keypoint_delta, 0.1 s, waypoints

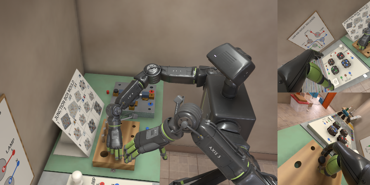R -69 1108 869, 0 100 0, 9 0 -100, 39, tips 15 20 124, 24 74 126, 6 74 126, -10 40 66, -21 39 60. L 45 703 544, 0 100 0, 100 0 -9, 96, tips 15 12 123, 21 -106 124, 4 -106 125, -13 -107 122, -28 -104 102. Base. Camera 1173, 2 63 77, 100 -3 0

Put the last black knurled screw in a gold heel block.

R500500499502500479497500525t500513500i500487500m500488500r500500500l500500500 L500500500500500501500500501 B500500500
